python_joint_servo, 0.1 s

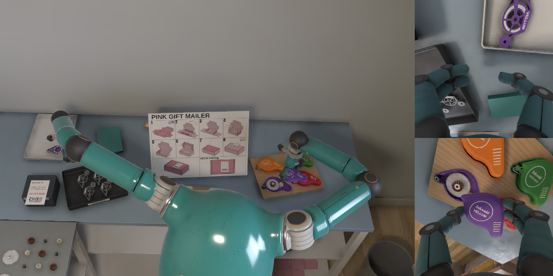R joints 94 66 -69 114 -92 88 -83, 458 -182 82, 2 -3 -100, 89 -46 3, 66, tips 0 -42 145, 12 39 146, -12 44 147. L joints 70 112 -96 65 -46 62 -25, 284 748 47, 1 -1 -100, 95 31 0, 46, tips 0 32 129, 12 -31 130, -12 -31 131. Torso joints 424. Base. Camera -658 -107 1652, 60 16 -79, 29 -96 3
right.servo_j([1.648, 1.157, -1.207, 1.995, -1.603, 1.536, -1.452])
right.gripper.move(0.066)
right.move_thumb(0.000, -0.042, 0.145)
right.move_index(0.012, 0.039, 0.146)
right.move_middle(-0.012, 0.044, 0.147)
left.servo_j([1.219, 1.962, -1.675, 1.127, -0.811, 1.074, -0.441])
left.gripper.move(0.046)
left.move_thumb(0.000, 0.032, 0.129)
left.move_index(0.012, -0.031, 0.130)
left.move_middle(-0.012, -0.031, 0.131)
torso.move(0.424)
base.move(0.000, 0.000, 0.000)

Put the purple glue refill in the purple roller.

right.servo_j([1.647, 1.159, -1.207, 1.997, -1.602, 1.535, -1.453])
right.gripper.move(0.051)
right.move_thumb(0.000, -0.029, 0.144)
right.move_index(0.012, 0.028, 0.145)
right.move_middle(-0.012, 0.035, 0.146)
left.servo_j([1.219, 1.965, -1.674, 1.132, -0.813, 1.072, -0.439])
left.move_thumb(0.000, 0.032, 0.130)
base.move(-0.007, 0.032, -0.018)
